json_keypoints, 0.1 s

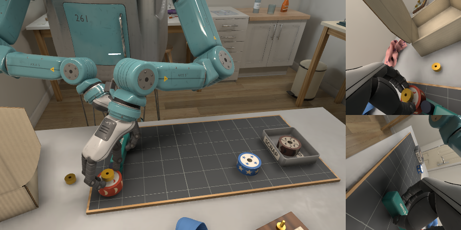R 404 144 31, 44 4 -90, -8 100 1, 21, tips 13 28 124, 21 64 125, 3 65 124. L 528 156 60, -1 0 -100, -91 42 1, 32, tips 15 -23 124, 24 -70 125, 6 -71 126. Base. Camera 837 342 451, -81 -11 -58, -14 99 1
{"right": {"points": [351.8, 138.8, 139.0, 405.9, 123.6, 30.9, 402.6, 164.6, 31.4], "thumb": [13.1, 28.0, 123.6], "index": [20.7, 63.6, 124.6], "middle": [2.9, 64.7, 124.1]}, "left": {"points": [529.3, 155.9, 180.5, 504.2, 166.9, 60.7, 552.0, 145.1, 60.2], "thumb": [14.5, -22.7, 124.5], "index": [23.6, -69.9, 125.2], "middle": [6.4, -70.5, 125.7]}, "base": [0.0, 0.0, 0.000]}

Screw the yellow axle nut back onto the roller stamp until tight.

{"right": {"points": [353.3, 136.9, 124.6, 405.4, 127.3, 16.2, 403.3, 153.6, 16.0], "thumb": [21.3, 70.7, 101.2], "index": [20.1, 35.0, 111.1], "middle": [4.2, 50.6, 118.3]}, "left": {"points": [531.1, 156.0, 178.7, 504.3, 153.3, 58.9, 556.0, 158.9, 58.5], "thumb": [14.6, -22.8, 124.6], "index": [23.6, -70.0, 125.2], "middle": [6.3, -70.4, 125.7]}}
